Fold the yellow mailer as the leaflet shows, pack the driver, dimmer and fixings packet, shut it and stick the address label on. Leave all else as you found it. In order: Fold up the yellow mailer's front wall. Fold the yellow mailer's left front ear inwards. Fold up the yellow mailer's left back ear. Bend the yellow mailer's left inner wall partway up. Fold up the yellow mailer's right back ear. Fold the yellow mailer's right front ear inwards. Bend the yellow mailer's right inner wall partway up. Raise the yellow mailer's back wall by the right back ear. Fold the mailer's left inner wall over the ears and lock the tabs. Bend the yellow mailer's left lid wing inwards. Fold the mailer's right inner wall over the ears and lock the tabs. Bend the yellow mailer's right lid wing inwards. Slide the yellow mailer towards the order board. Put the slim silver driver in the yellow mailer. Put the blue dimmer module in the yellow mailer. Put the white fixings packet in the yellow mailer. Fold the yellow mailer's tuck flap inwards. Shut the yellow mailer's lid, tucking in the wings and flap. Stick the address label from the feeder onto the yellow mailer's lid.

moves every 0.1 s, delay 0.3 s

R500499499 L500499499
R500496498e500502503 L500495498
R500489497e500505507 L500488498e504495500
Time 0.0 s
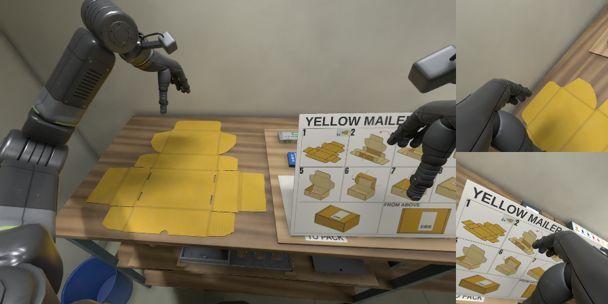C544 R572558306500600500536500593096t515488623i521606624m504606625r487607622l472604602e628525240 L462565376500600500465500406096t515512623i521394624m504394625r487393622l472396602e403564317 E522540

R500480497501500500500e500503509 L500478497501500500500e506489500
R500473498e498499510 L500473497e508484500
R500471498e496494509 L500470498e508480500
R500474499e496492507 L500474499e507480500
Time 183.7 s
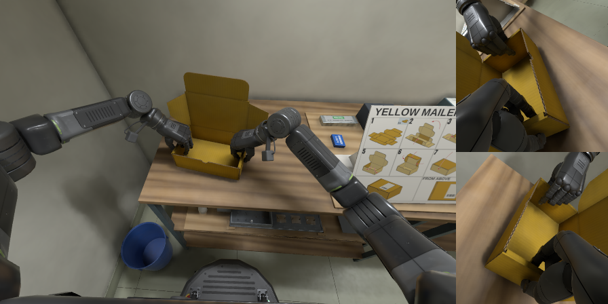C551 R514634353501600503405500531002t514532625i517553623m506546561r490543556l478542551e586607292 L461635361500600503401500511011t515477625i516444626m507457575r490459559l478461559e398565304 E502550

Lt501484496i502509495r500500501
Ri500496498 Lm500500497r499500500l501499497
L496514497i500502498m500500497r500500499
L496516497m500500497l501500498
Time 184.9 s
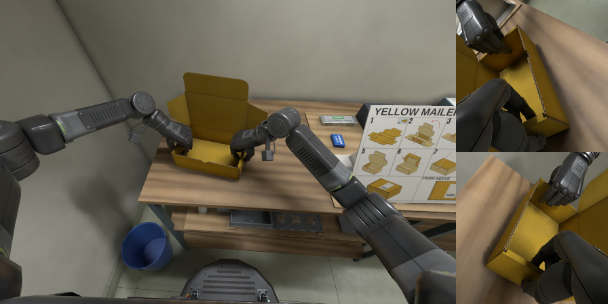C551 R513634354501600503405500531002t514533625i517553623m506546561r490543556l478542551e585607292 L461637361498600505401497513006t515478624i518457621m507457565r490457554l478460553e399565305 E502550

Lm500499499l500499499
Rm500499501
R501503500t500504499i500497499
R502499500t500499500i500501500m500500501
R502495501
R502492502t500498500i500501500
R501491502t500497500i500501500
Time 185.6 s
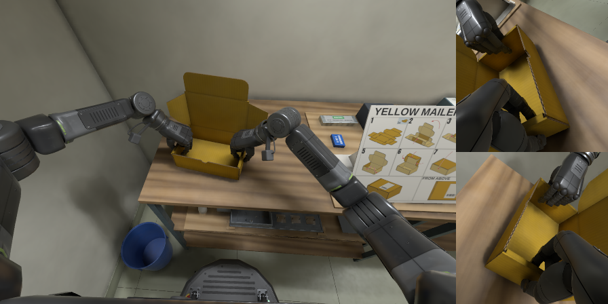C551 R513634353501600503405500531002t514533625i517554624m506547561r490543556l478542551e585607292 L461637361498600505401497513007t515478624i518457621m507455563r490457554l478458551e399565305 E502550

R501491503t500495500i499502500m500499501r500499501l500500501
R501485502t501492500i499511500m500499504r500499502l500499501
R501476501t501488500i499520500m500497508r500498506l501498505
R500469499t501485500i500526500m500497511r500499504l501497505
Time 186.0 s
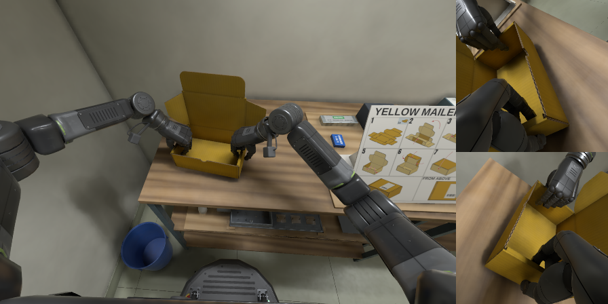C551 R514630353501600503405500531007t514530625i516558624m506547562r490543556l478542551e586606293 L461637361498600504401497512007t515478624i518457621m507455563r490457553l478458551e399565304 E502550

R499467499t500486500i499518501m500499508r500497504l501498505
R506471499499505502500i500507501m500500507r500498504l500500503
R516477499499512504500m500500502l500501503 L500507497t503487498i501503499
R525484498499516505500m500499500l501500502 L500507497498499499500i501504498
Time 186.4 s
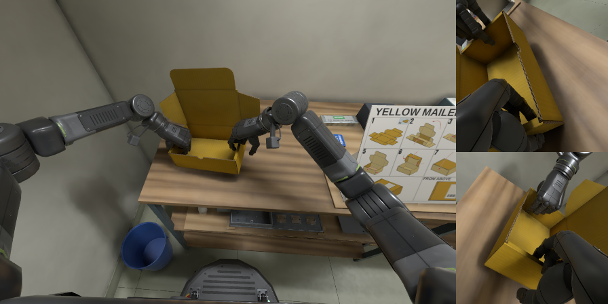C551 R514622353501600503405500531027t515519625i515577625m506544570r490541560l478540555e586603295 L460639361498600503401497512005t513476624i518456622m507455563r490457554l478458551e399566304 E502550

R528485499499518506500m500500498r500501502l501500501
R528486500499519506500l501499501
R527485500499519506500l500500501
R526485499499519506500
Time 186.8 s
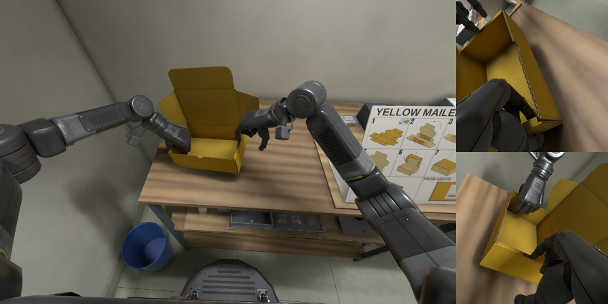C551 R521612353496600502411496546040t515509625i515585626m506543575r490539564l479539559e591601295 L460640360499600502401499511005t513475624i518455622m507455563r490456555l478458551e399567303 E502550

R526485499499518506500
R525486500499518506500
R523488502500519506500
R518491505500519506500
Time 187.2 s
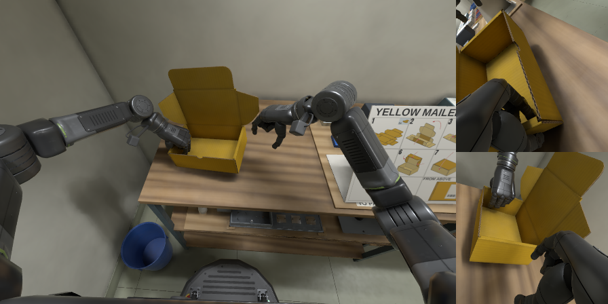C551 R530606353489599502425490566040t515509625i515584626m506544574r490540566l479539560e598602288 L460640360500600502401499511005t513475624i518455622m507455563r490456555l478458551e399567303 E502550

R513495508501518506500
R509497510502518506500
R507498511502518506500
R505499515502518506500
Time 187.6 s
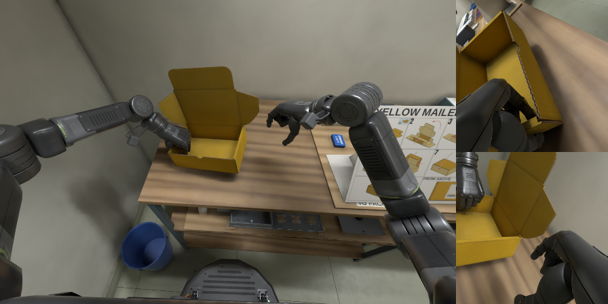C551 R540601354480598506449484585040t515509625i515584626m506544574r490540566l479539560e603603283 L459640360500600502401499511005t513475624i518455622m507455563r490456555l478458551e399567303 E502550

R502501522503518506500 Lt504486497
R491501524503515505500
R476500522502510503500
R474500515501506501500
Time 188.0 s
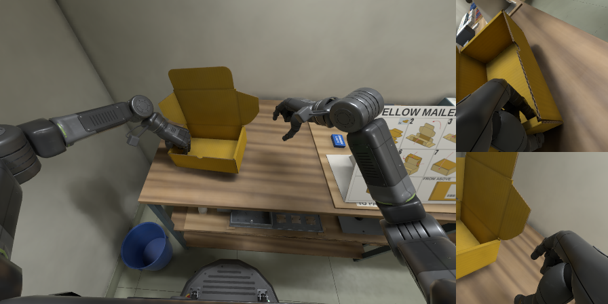C551 R542601360474595515474478594040t515509625i515584626m506544574r490540566l479539560e601606281 L459640360500600502401499511005t513475624i518455622m507455563r490456555l478458551e399567304 E502550

R485500507
hold
Lt503488498
hold
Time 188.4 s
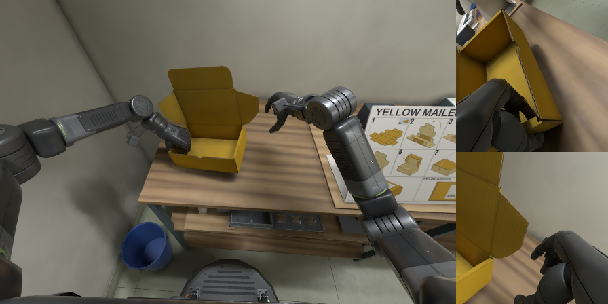C551 R535601368473594520487475596040t515509625i515584626m506544574r490540566l479539560e592609286 L460640360500600502401499511004t513474624i518455622m507455563r490456555l478458551e399567303 E502550

hold
hold
R500499499
R500499498
hold
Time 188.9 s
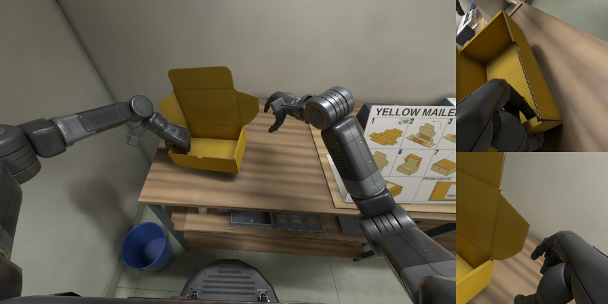C551 R534601368473594521487475596040t515509625i515584626m506544574r490540566l479539560e591609286 L460640360500600502401499511005t513475624i518455622m507455563r490456555l478458551e399567303 E502550

hold
hold
R498507490
R496514480
R494512476 Lt504487498
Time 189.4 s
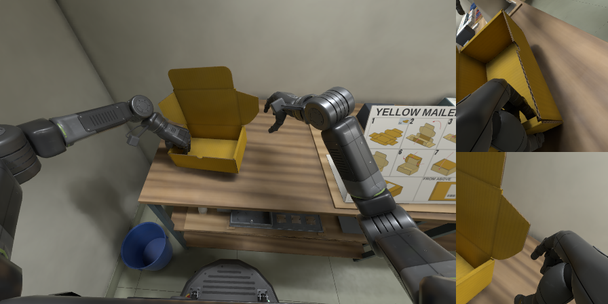C551 R534601368473594521487475596040t515509625i515584626m506544574r490540566l479539560e592609286 L460640360500600502401499511005t513475624i518455622m507455563r490456555l478458551e399567303 E502550

R493504480
R491500483
R489499484
R487499486
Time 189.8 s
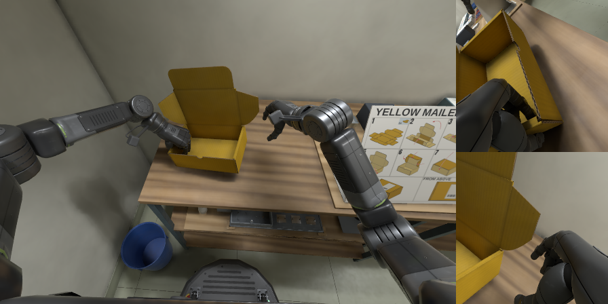C551 R533605362473594521487475596040t515509625i515584626m506544574r490540566l479539560e592612281 L460640360500600502401499511005t513475624i518455622m507455563r490456555l478458551e399567303 E502550

R486499489
R484499491
R485499492499499500500
R490499488497495499500
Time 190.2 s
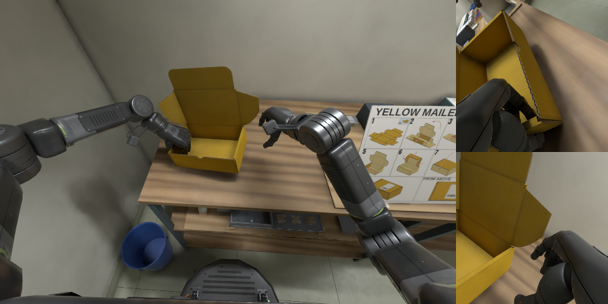C551 R529605355473594521487475596040t515509625i515584626m506544574r490540566l479539560e591614279 L460640360500600502401499512005t513475624i518455622m507455563r490456555l478458551e399567304 E502550

R496499483495490498500
R500499480494488497500
R500499480494487497500
R500500480494487497500
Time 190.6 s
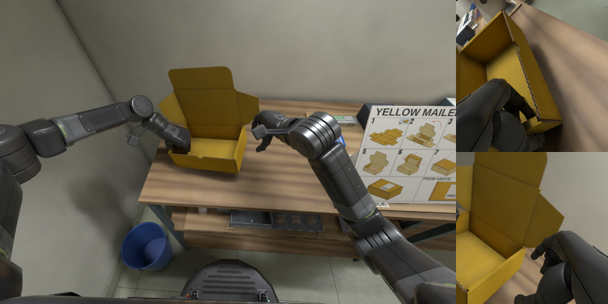C551 R523605351473594519485477596040t515509625i515584626m506544574r490540566l479539560e588615280 L460640360500600502401499512005t513475624i518455622m507455563r490456555l478458551e399567304 E502550

R499500481494488497500
R500500488495493498500
R500499495498497499500
hold
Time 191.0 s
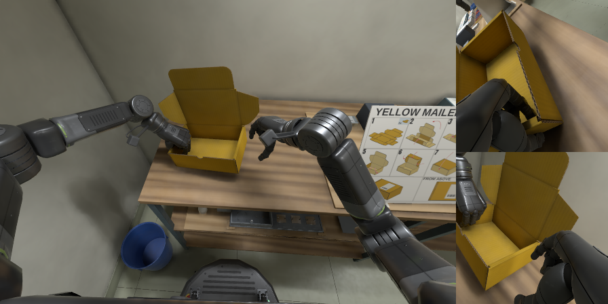C551 R523605342475597506467485593040t515509625i515584626m506544574r490540566l479539560e592613281 L460640360500600502401499512005t513475624i518455622m507455563r490456555l478458551e399567304 E502550

hold
L500506497499499502500
L501504498499498505500
L501502498499498506500
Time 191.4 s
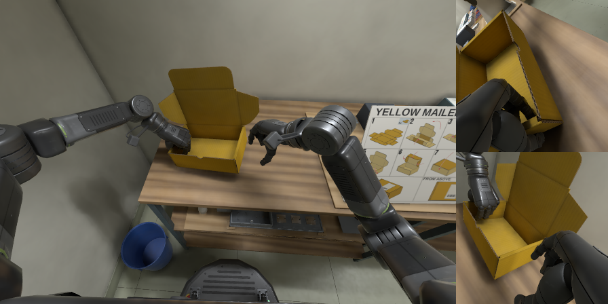C551 R523605339477597501461490591040t515509625i515584626m506544574r490540566l479539560e593612282 L460640360500600502401499512005t513475624i518455622m507455563r490456555l478458551e399567304 E502550

L501501498499497506500
L500499498500497507500i501505498e503490505
L500498499500498507500i501506497
L500496499500498507500t504489498
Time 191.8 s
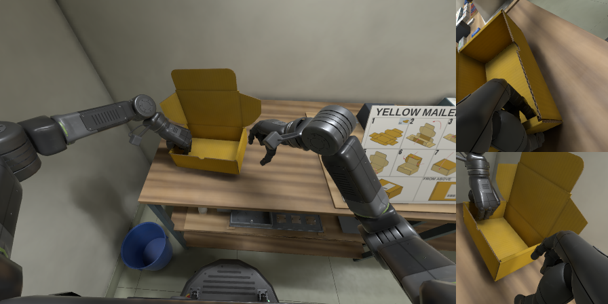C551 R523605339477597501461490591040t515509625i515584626m506544574r490540566l479539560e593612282 L460640360494600502401494511004t513474624i518454622m507455563r490456556l478458551e400566304 E502550

L501495499500498506500t502490497
hold
Lt501488497i501510496
hold
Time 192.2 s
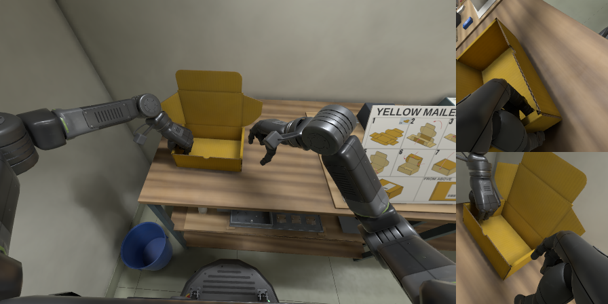C551 R523605339477597501461490591040t515509625i515584626m506544574r490540566l479539560e593611281 L459639360485599502401485509004t514473624i518453623m507455563r490456556l478458551e401562306 E502550

hold
hold
hold
L500499499500500501500
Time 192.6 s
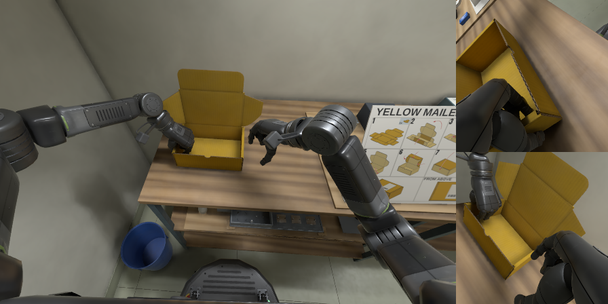C551 R523604338477597501461490591040t515509625i515584626m506544574r490540566l479539560e593611281 L459639360481598502402481507004t514473624i518454623m507455563r490457556l478458551e401561306 E502550

L501499497
L501498497
hold
hold
hold
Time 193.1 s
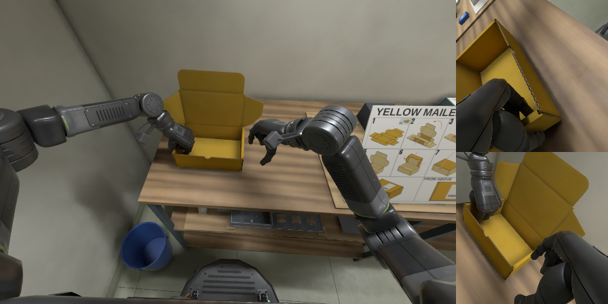C551 R523605338477597501461490591040t515509625i515584626m506544574r490540566l479539560e593611281 L460639359481598502402481507004t514473624i518454623m507455563r490457556l478458551e401560306 E502550

Lt500493499i501506498
Lt500499500i500501500
Lt500501500i500499500
Lt500501500i500498500
Lt501501500i500498500
Lt501502500i500497500
Lt500506500i498488501m500501503r500502502l501501502
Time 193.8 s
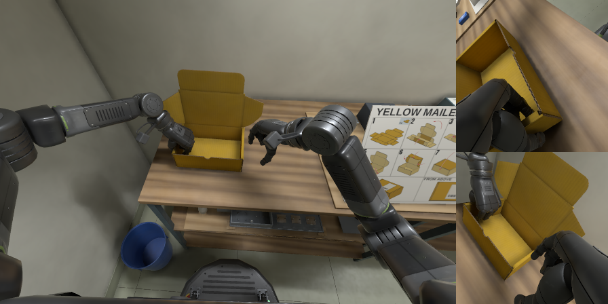C551 R523605338477597501461490591040t515509625i515584626m506544574r490540566l479539560e593611281 L460638359481598502402481507006t514475625i517453624m507455563r490457556l478458551e401560306 E502550

Lt500510500i498480502m500500504r500501503l501502503
Lt500508500i498479502m500501508r500502507l501502506
Lt501503500i499486501m500500505r500500505l500500504
Lt501498500i500493500m500499504r500500504l500500502
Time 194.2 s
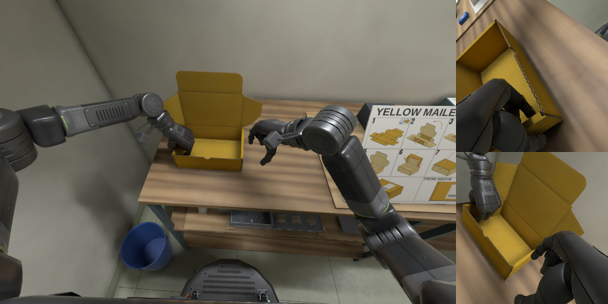C551 R523605338477597501461490591040t515509625i515584626m506544574r490540566l479539560e593611281 L460638359481598502402481507014t514479625i517445624m507455564r490458557l478459552e401560306 E502550

Lt501496500i500497500m500500502r500500502l500500502
Lt500497500m500501504r500500502
hold
L500494499t500503500i500496500r500501501l501500501
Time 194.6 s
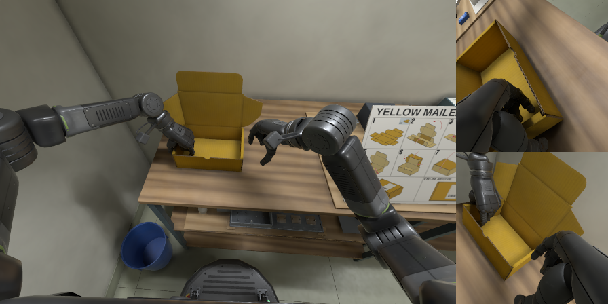C551 R523605338477597501461490591040t515509625i515584626m506544574r490540566l479539560e593611281 L460638359481598502402481507027t515484625i515427626m507455570r490458563l478460557e401560306 E502550

L499483500t500504500i500495500r500501501
R505499506500497500500 L499471501500499499500t500503500i500497500
R515500523502490499500 L499467501500495497500t500507500i500493500r500501501l500500501e491485495
R525501539503484499500 L499467502500491494500e488487492
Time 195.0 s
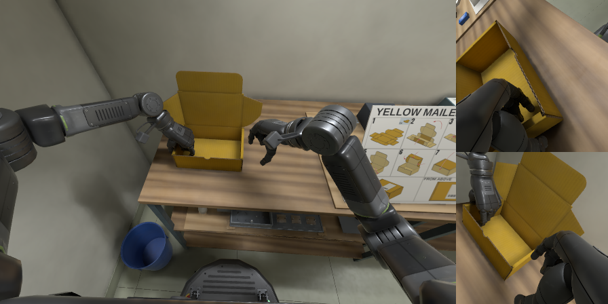C551 R523605338477597501461490591040t515509625i515584626m506544574r490540566l479539560e593611281 L460638359481598502402481507026t515482625i515425626m507457574r490459565l478460558e401560306 E502550

R530501545504482498500 L499468502499487492500e486488490
R530500544504483499500 L503472504500485492500
R527500540504486499500 L512483505500484494500
R522499533503493501500 L520492506501483495500
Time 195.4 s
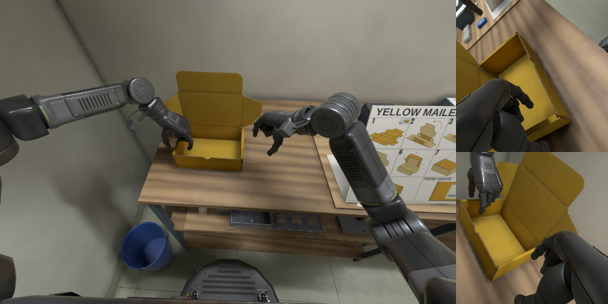C551 R530605349478598500447488584040t515509625i515584626m506544574r490540566l479539560e596608283 L459625360486599501401486499037t515489625i515417626m507456574r490460566l479461560e398555304 E502550

R515498524503504503500 L524498507501483496500
R510497516502513506500 L524500507501484496500
R506498512502518507500 L521506506501486496500
R503498513502518507500 L516514504501489497500
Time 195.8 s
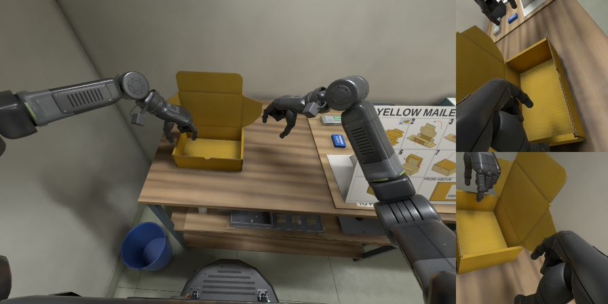C551 R539606364478598500435486574040t515509625i515584626m506544574r490540566l479539560e599601289 L463619362494600499402494479039t515490625i515416626m507456574r490460566l479461560e395552302 E502550

R499499518502518506500 L510525502501492498500e507508505
R491499521501516505500 L506535501501495499500e508513505
R477500519501512504500 L502543500e509520505
R471499513501508502500 L501540499
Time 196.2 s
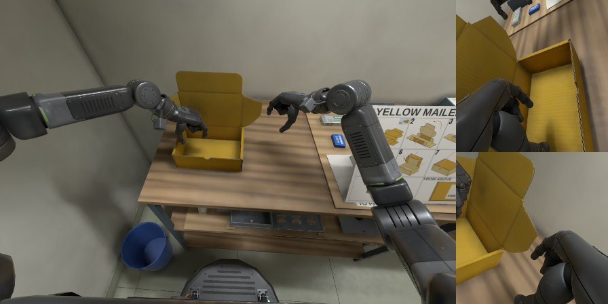C551 R541605372470595509456478587040t515509625i515584626m506544574r490540566l479539560e597604287 L472623365500600499409499459039t515490625i515416626m507456574r490460566l479461560e397553304 E502550

R480499505 L499524499
R494498500501501500500
hold
hold
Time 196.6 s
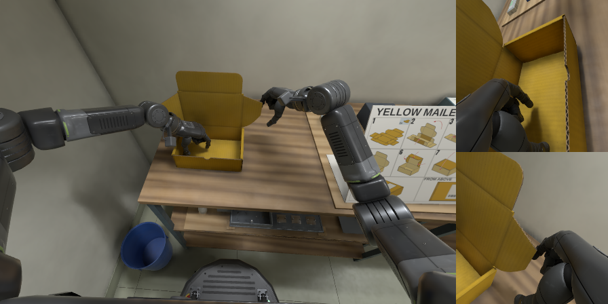C551 R534605378467593514470476592040t515509625i515584626m506544574r490540566l479539560e589606290 L473637365500600499410500456039t515490625i515416626m507456574r490460566l479461560e401560306 E502550

hold
hold
L500499500
hold
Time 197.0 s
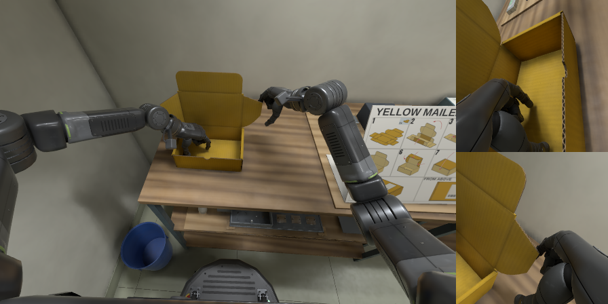C551 R532605379467593515471475592040t515509625i515584626m506544574r490540566l479539560e588606291 L473639366500600500410500456039t515490625i515416626m507456574r490460566l479461560e401561306 E502550

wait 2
L500501499
L500504499
L500506499
L500506500
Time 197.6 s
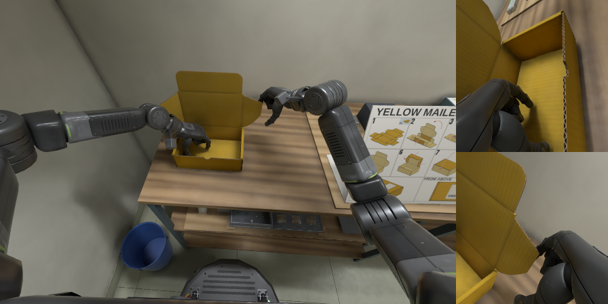C551 R532605379467593515471475592040t515509625i515584626m506544574r490540566l479539560e588606290 L473639366500600500410500456039t515490625i515416626m507456574r490460566l479461560e401561306 E502550

R500499499 L500507499
L499510499
L499512498i499498500
L498513498t500499500
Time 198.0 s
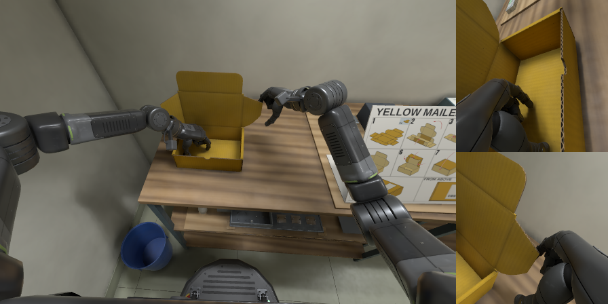C551 R532605379467593515471475592040t515509625i515584626m506544574r490540566l479539560e588606291 L474641366501600500410501456039t515491625i516417626m507456574r490460566l479461560e402562306 E502550

L498514498i499497500
L498515498t500498500i499496500
hold
Lt500497500i498495500
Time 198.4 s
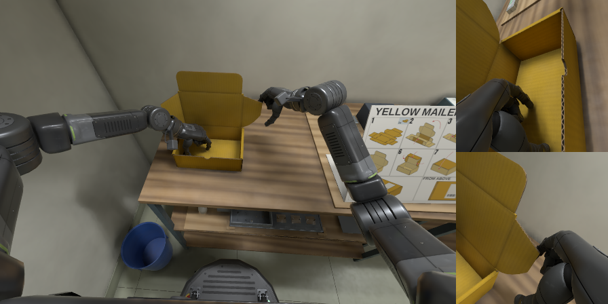C551 R532605379467593515471475592040t515509625i515584626m506544574r490540566l479539560e588606292 L474641367501600501410501456040t515492624i516418625m507456574r490460566l479461560e402563307 E502550

Lt500496500i498494500
hold
Li499493500
Lt501495501
Li499493500
R500500498 Li499492500
R498500490
R497500483e501509490 Lt500495500i498493500
R496500481 Li498492500
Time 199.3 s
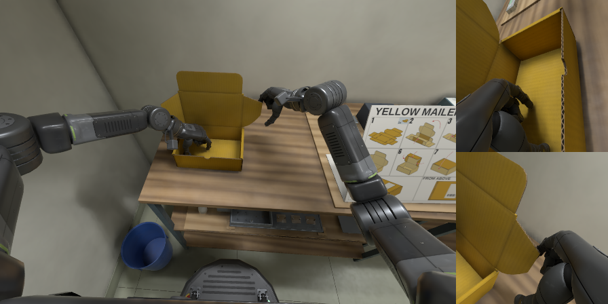C551 R532605379467593515471475592040t515509625i515584626m506544574r490540566l479539560e588606292 L474641367500600500410501456040t515492624i515417625m507456574r490460566l479461560e402563307 E502550

R495500482
R493500484 Lt500495500
R491501485
R489500486
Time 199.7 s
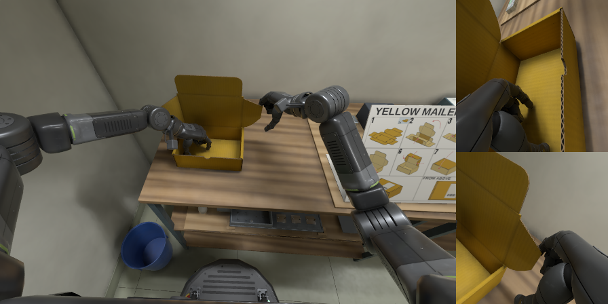C551 R531604372467593515471474592040t515509625i515585626m506544574r490540566l479539560e589609288 L474641367501600500410501456040t515491624i515416625m507456574r490460566l479461560e402563307 E502550

R486500488i501497500 Lt500494501
R484500490 Li499492500
R486500490499498499500i501496500 Li499492500
R492500487497493497500 Lt500494500i501501500
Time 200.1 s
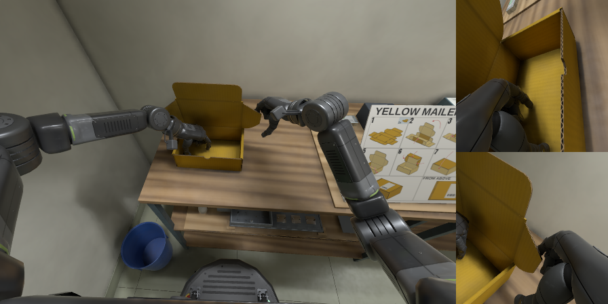C551 R527604366467593516472475592041t515509625i514587626m506544574r490540566l479539560e589611285 L474641367501600501410501456040t515492624i515417625m507456574r490460566l479461560e402563307 E502550

R498499483495489496500i502497500 Lt500487499i501512500m500500498r500499498l500500498
R502499481494487495500 Lt501477497i502523498m500500497r500500497
R502500481494487495500i502497500 Lt501471495i503529496m500500497r500500497l501500497
R502500481495487494500 Lt501474496i503525496m500500497r500500497
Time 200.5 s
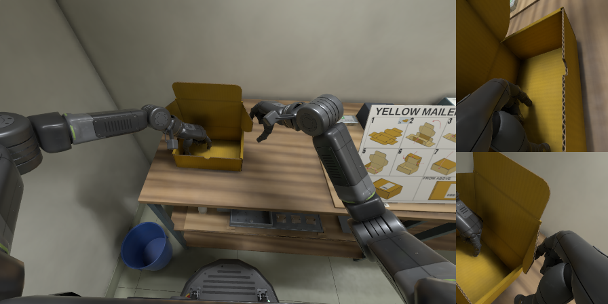C551 R524605361468594513468477592040t515509625i514585625m506544574r490540566l479539560e588612285 L474641367500600500410500456042t515492625i514412626m507456574r490460566l479461560e402563307 E502550

R501499484496489495500 Lt500491499i501511499m500500497r500500497l501499498
R501499491497493497500i499501500 L495514495t499514503i499492502m500500503r500500502l500500502
Ri499502500 L495514495t498526504i498480503r500499503l500500502
L495516496t498533503i498473502m500500502r500499503
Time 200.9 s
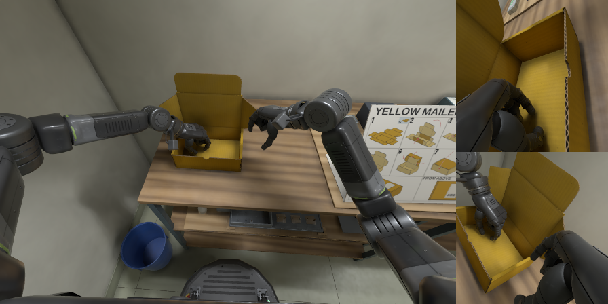C551 R525604351475597500449487585039t515509625i516582625m506544574r490540566l479539560e591609286 L474641367502600501410502456006t516467621i516434622m507456570r490460562l479460556e402563307 E502550

Lt498537502i498470502m499500502r500500502l500500502
Lt498536500i499474500
Lt499534499i500488499l500501501
Lt499531498i501506500
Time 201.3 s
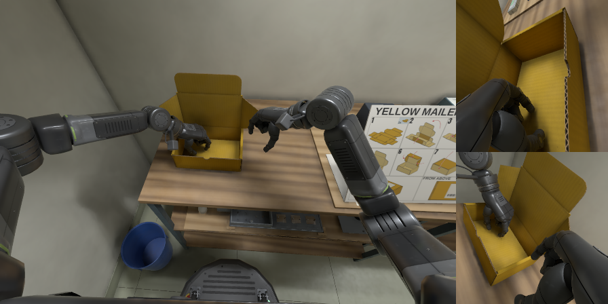C551 R525604350477597497445490583039t515509625i515584625m506544574r490540566l479539560e593607287 L474641368502600501410502456021t516475622i515421625m507457573r490459565l479460558e402564307 E502550

R497499501 Li501512501
R496499502 Lt502517497i500511501
R496499502 Lt501495501i501515502
Lt501488502i501518502
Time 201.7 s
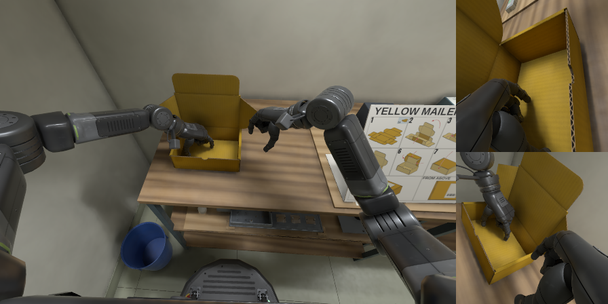C551 R525604350477597497446490583039t515509625i515584625m506544574r490540566l479539560e592607287 L474641368500600501410500456060t515505623i515404624m506457574r490460566l479461560e403563308 E502550

L495516496t501483503i501521502
L495517496t500480502i501523501
Lt500477501i501523500
Ri500501500 L495518496t501477500i502523499
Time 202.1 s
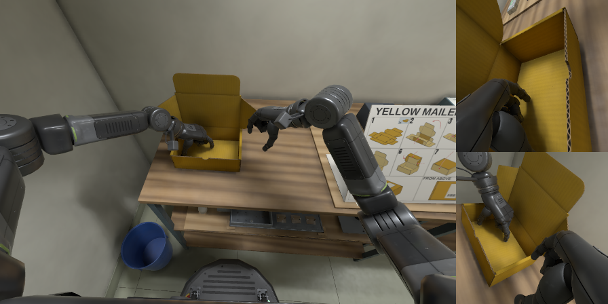C551 R524604350477597497446490583039t515509625i515584625m506544574r490540566l479539560e592607288 L474641368501600501410502456066t515511622i515404624m506457574r490460566l479461560e402564307 E502550

R500501502t500495500i502506501m499500509 Lt500479500i502521499
Rt500488501i505514501m499507530 Lt500482500
Rt500482499i505515500m499535547 Li502515500
Rt501484498i506514498m501555539 Lt500487500i502511500
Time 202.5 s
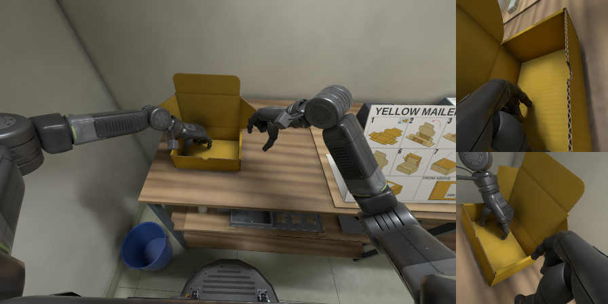C551 R524604350477597497446489583040t515509625i515585625m506544574r490540566l479539560e592607288 L474641368501600501410501456048t515499623i514416625m506457574r490460566l479461560e402563307 E502550

Ri503508498m501549519 Lt501488500i502509500
Ri503504499m501531503 Lt501488500i502507500
Rm500514500 Li502506501
Lt500491501i501505501
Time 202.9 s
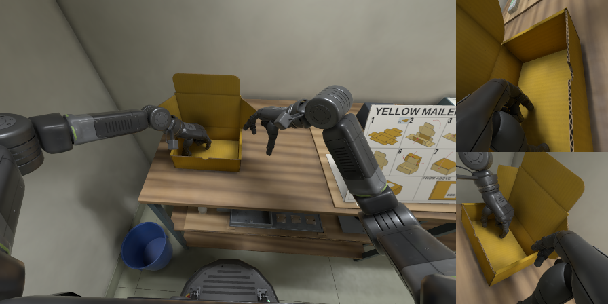C551 R525604350477597497446490583080t515493624i521601626m505574622r490540566l479539560e592607288 L474641368501600501410502456037t514492623i515422625m506457574r490460566l479461560e402563307 E502550

Rm500502500 L496519495t500493501i501503501
Li501502500
L497518495t500496501i501502500
Lt500498501i501501500
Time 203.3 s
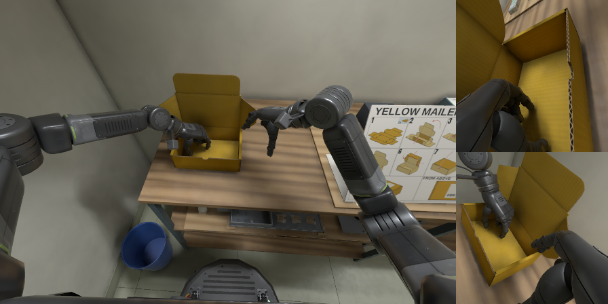C551 R525604350477597497446490583096t516488623i524605624m506606626r490540566l479539560e592607288 L474641368501600502410502456031t515486624i515422626m506457574r490460566l479461560e402563307 E502550

Lt500499501i501500500
L497509495t500500501i500499500
L497489494t500502501i500498500
L495467494t500504500i500498500e488479494
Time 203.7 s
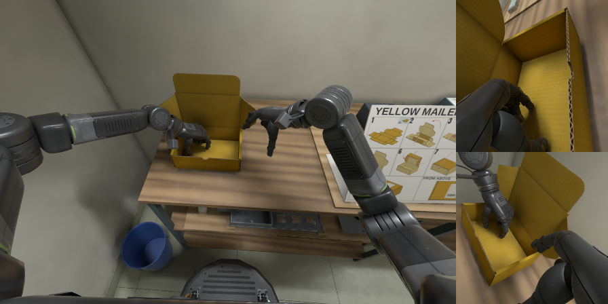C551 R525604350477597497446490583096t516488623i524605624m506606626r490540566l479539560e592607288 L474641368501600501410501456031t515485624i516421626m506457574r490460566l479461560e402563307 E502550

L492447495t500505500i500498500e483470491
R493500497500503499500t499509501i500496501m500496500 L486445491500499500500t500505500i500497500e480471487
R477504496500510496500t499514501i500490501m500490500 L477452487500498500500t500504500e475477480
R462506496500515494500t500515501i500487501m500488500 L468457486500495500500e472480475
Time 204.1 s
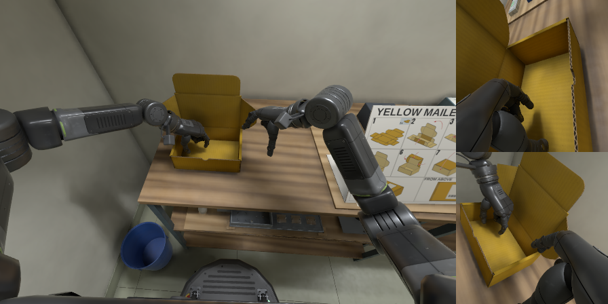C551 R525605350477597497446490583096t516488623i524605624m506606626r490540566l479539560e592608286 L473633365500600500410500456034t515486625i515418626m506457574r490460566l479461560e400560305 E502550

R455508496500518493500t500512500i500489500m500489500 L461464483499492500500e470482470
R454510496500518493500t500513500i500490500m500488500e458502516 L458470480499489500500
R454508496500518493500t500514500i500490500m500488500e462491519 L458470480501487499500
R456509496499518494500t500514500i500490500m500488500e466483523 L460472480502486497500
